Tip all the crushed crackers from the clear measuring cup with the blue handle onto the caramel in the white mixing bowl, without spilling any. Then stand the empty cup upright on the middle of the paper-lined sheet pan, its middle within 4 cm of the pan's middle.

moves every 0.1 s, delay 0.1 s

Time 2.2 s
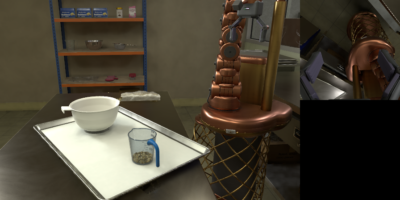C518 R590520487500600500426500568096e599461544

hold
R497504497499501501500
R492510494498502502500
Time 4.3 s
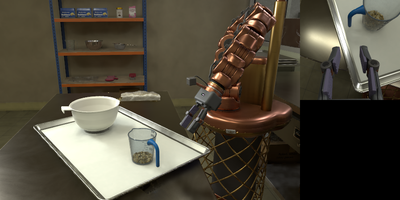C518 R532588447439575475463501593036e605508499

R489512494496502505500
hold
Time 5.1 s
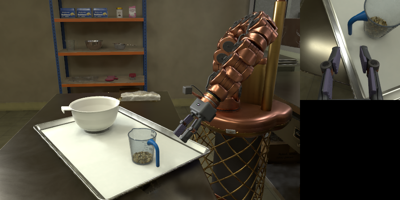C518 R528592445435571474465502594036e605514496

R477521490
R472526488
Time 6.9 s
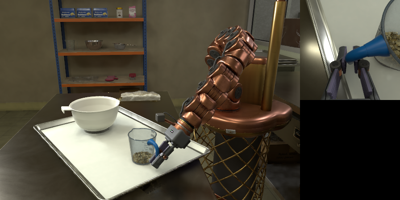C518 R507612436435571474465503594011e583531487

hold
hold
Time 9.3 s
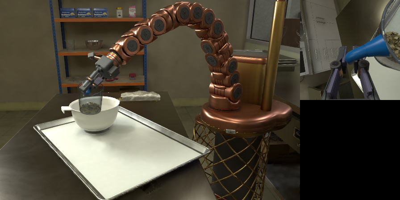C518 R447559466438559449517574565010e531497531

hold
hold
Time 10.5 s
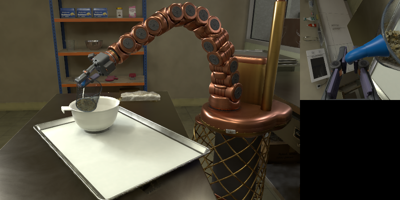C518 R440553478433545441525589539010e525500550

R490493528483507500500
R492494528483507501500
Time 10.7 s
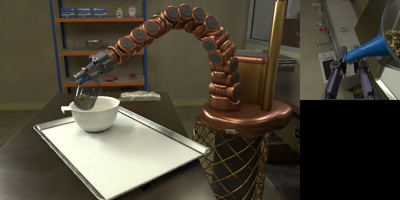C518 R438552484430537439527593526010e523504560

R492496528483507501500
R494498527483507501500e497532538
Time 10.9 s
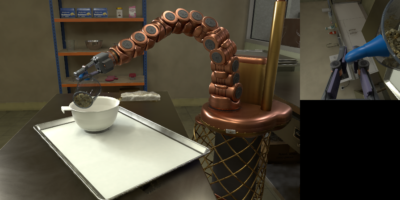C518 R437551490427529439527595513010e522510569

R495498527484507502500e499533534
R498501525485506502500e500533530
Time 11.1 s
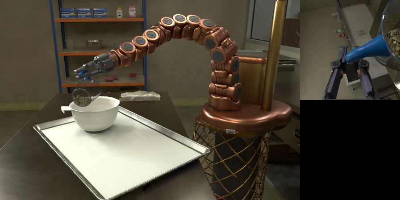C518 R436550496423521440526597500010e522517577

R497501524485506503500e501526523
R499501522486506503500e501519517
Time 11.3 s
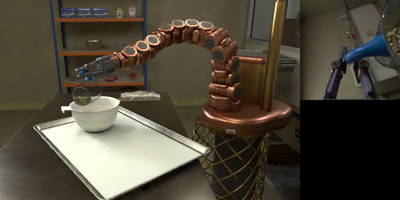C518 R435551501420512442524596488010e522523582

R500502520487505502500e501514513
R500502520487505502500e500513511
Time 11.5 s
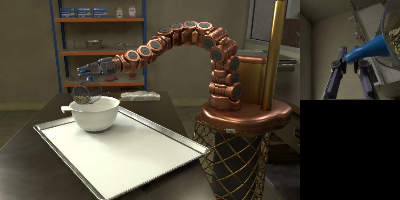C518 R436551505417505444521595478010e522527585

R500503518488505503500e499513509
R502503516488505503500e499512507
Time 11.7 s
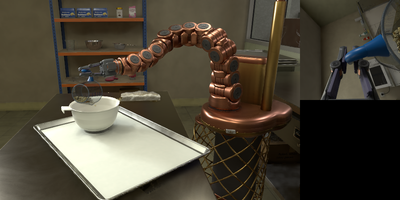C518 R436552509415499447519593468010e522530588

R502503517488505504500e498512506
R503504517488505504500e497510504
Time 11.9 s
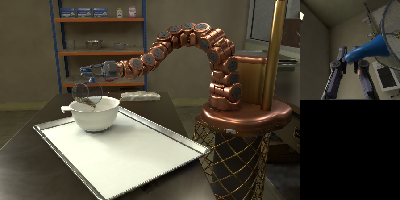C518 R436552513413492451515590459010e522532589

R503504517488505504500e495510502
R503504516489505504500e495507499
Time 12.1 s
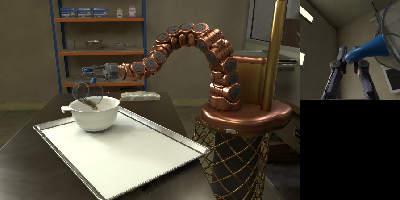C518 R437553517412485455511587451010e521534590

R504504514490504504500e493505496
R503504511493503503500e495502496
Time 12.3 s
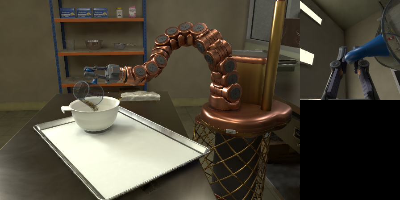C518 R438554520411479459506583444010e520535590

R502503506495502502500e496502495
R501501502
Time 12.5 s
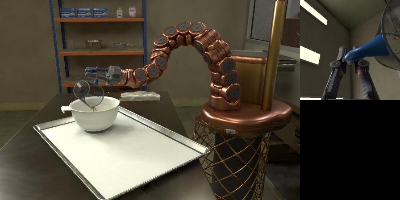C518 R439555521411477461504581441010e519536589

hold
hold
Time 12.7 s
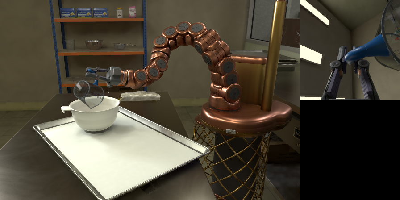C518 R438555522411476461504580441010e519536589

hold
hold
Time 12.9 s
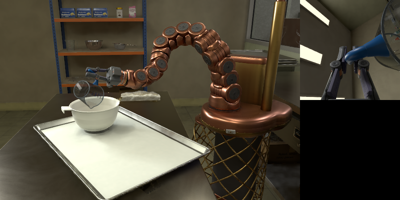C518 R438555522411476461504580441010e519536589

hold
R501498495503500499500
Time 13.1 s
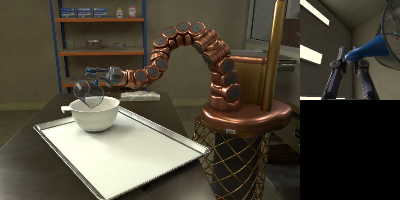C518 R438555522411476461504580441010e519536589

R503497490507500497500
R506497484512499495500
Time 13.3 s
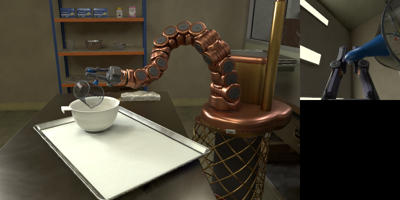C518 R439554520410479461505583445010e520533587

R507498481515498494500
R507497478517498493500
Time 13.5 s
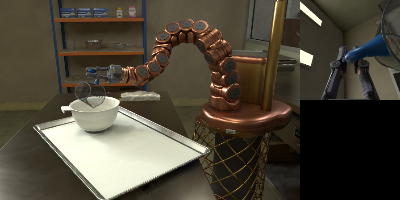C518 R440554516410488458510588454010e522527585

R508496476518499493500
R510498473519498493500
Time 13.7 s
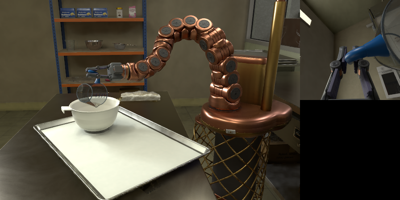C518 R442553510410498456515593466010e524519580

R510498473518498493500
R510499473518499493500
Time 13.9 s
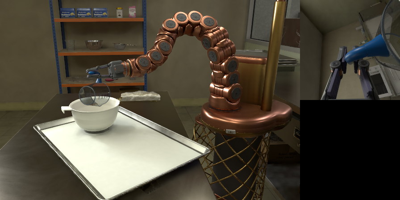C518 R444553505411509455520596480010e528511572

R511501472518499493500
R511503473517499494500
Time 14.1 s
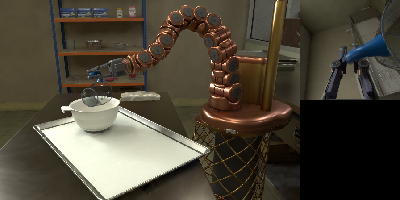C518 R446553499412519456525597493010e532503562

R511503476516499494500
R510504478515499495500
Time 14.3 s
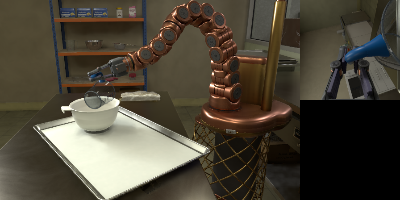C518 R448554493414528458529596505010e537498551

R509505481514499495500
R508508482513499496500
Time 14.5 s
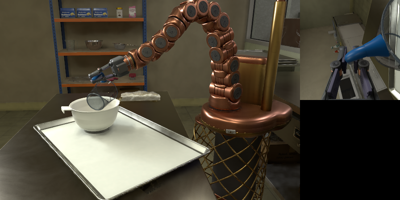C518 R451555489415536461532593515010e542495541

R507507484512499496500
R506508486511499496500
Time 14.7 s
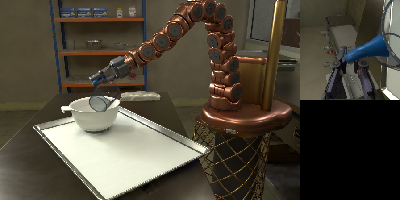C518 R452556485416541464534591523010e547495531

R506509487510499496500
R506509487510499497500
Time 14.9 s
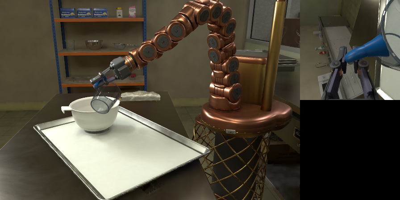C518 R453559482418546467537588531010e551497524

R507510487511499497500
R507513488512499496500
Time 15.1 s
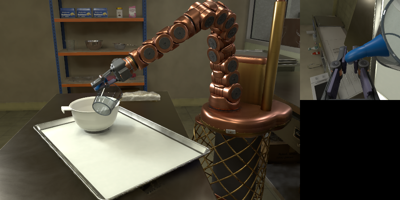C518 R455561479419551470539584538010e556501516

R506515487513498496500e509520479
R507520487515498495500e503520483
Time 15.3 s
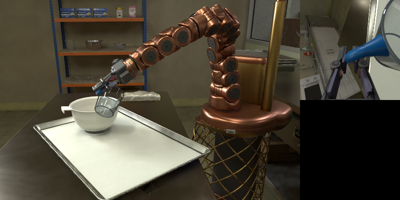C518 R457565477421556475541579546010e559507511

R508524486517498495500
R508528487518498495500
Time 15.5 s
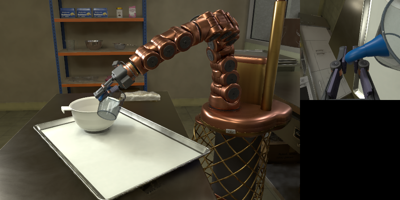C518 R458570474423561482543571556010e560512507

R507530489518498494500e487513489
R506530492518498494500e481507490
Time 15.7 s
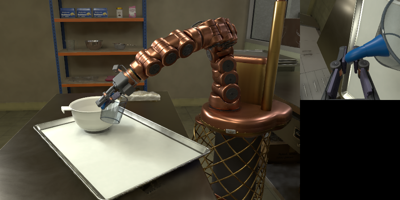C518 R460577471426566489545561566010e558517505

R505531493519498494500e479511491
R504531495519498495500e479517490
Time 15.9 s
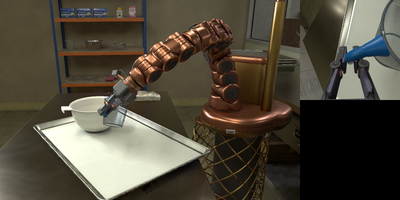C518 R461584470429570498546549574010e553519502

R504531497518498495500e478516487
R503533499518499495500e479519487
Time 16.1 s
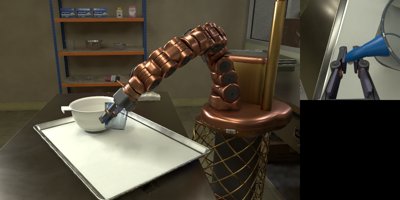C518 R462591469431572507547537580010e549523500

R502533501519499496500e478525485
R501534503519498496500e478530486
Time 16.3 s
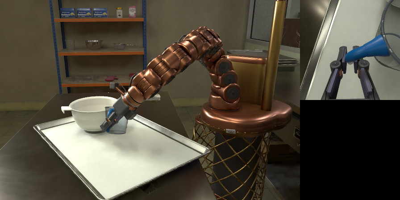C518 R463598469434573517547523585010e544528497

R500531503517498496500
R500527504513499497500
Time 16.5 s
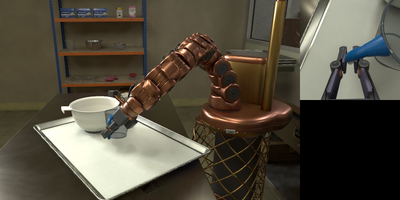C518 R463605470436572525547511588010e540535494

R500521503508500498500
R500515503504500499500
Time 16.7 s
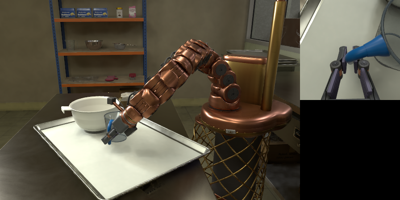C518 R463610471437571530547504588010e537540493

R499507501
R500502499
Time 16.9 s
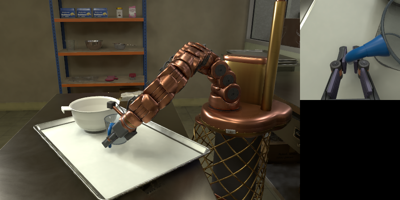C518 R463612471437571531546503589010e537541493

hold
hold
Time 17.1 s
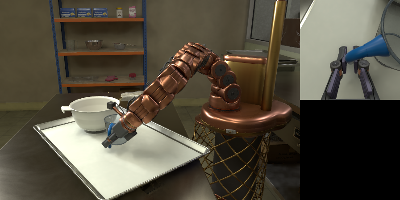C518 R463612471437571531546503589010e536541493

R500500500
R500500500500500500523
hold
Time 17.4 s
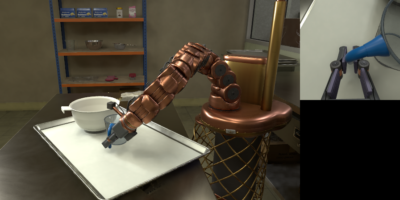C518 R463612471437571531546503589010e536541493

hold
hold
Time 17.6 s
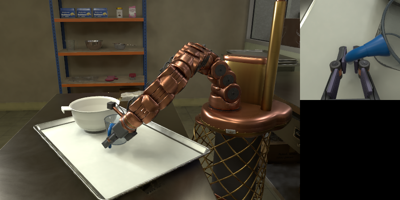C518 R463612471437571531546503589017e536541493

hold
hold
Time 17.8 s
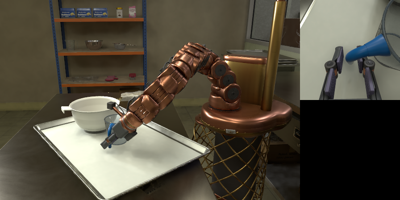C518 R463612471437571531546503589033e536541493

R501499500
R505495498
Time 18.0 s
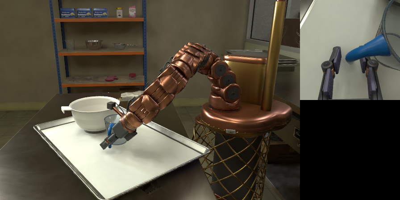C518 R463612471437571531546503589033e537541493

R510488495
R517479491e519481492
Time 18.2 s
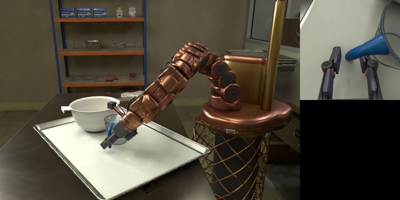C518 R464610470437571531546503589033e539540493

R524473489e525476489
R529470487
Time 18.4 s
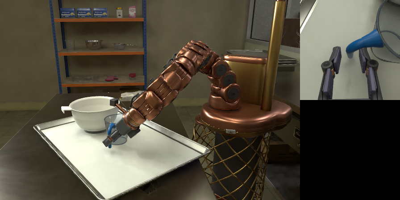C518 R468605468437571530546503589033e544534490

R527469487
R527468487
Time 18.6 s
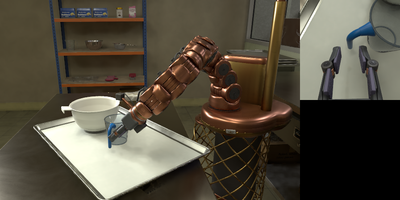C518 R474599465436571530546503589033e549530489

R525473490501501499540
R518481492501501499540
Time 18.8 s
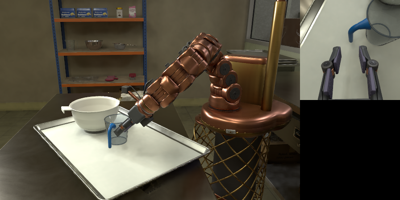C518 R480592462436571530546503589033e554526488

R510489495501501500540
R504495498500500500540
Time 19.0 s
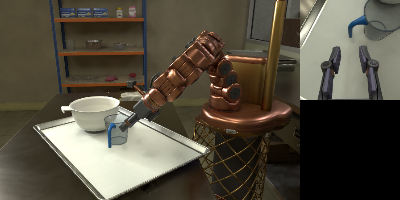C518 R484588461437571531546503589041e555525488

R501498499500500500540
R499499500500500500540
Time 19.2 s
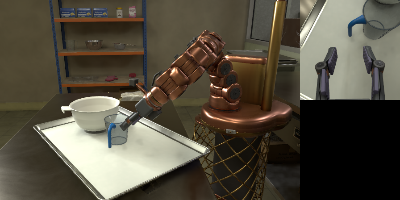C518 R484588460437571531546503589057e555525488

R500500500500500500534
R500500500
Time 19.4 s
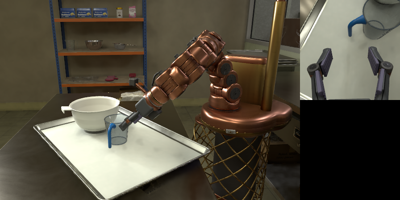C518 R484588460437571531546503589075e555525488

hold
hold
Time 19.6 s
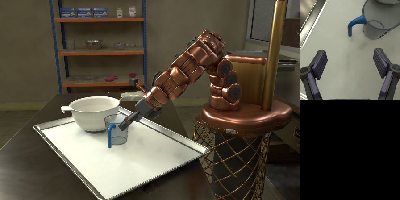C518 R484588460437571531546503589092e555525488

hold
hold
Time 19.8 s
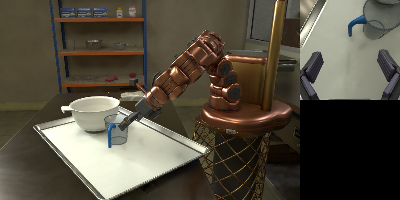C518 R484588460437571531546503589096e555525488

hold
hold
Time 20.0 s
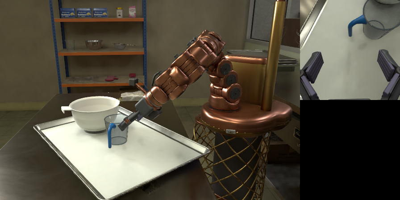C518 R484588460437571531546503589096e555525488

hold
hold
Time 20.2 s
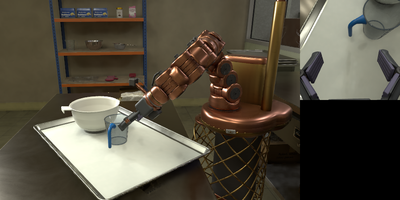C518 R484588460437571531546503589096e555525488

hold
hold
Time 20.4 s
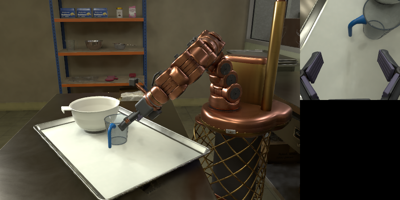C518 R484588460437571531546503589096e555525488

done
